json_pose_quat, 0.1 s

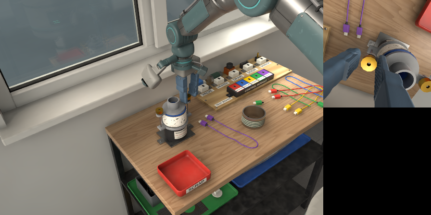R 709 -69 149, -1 0 -100, -10 100 0, 31. Camera 25 460 783, 67 -42 -61, -58 -81 -8
{"arm": {"position": [0.709, -0.069, 0.149], "rotation": [0.004, 0.050, -0.999, 0.000], "gripper": 0.031}}

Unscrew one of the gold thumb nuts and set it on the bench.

{"arm": {"position": [0.717, -0.070, 0.149], "rotation": [0.004, -0.218, -0.976, -0.001]}}
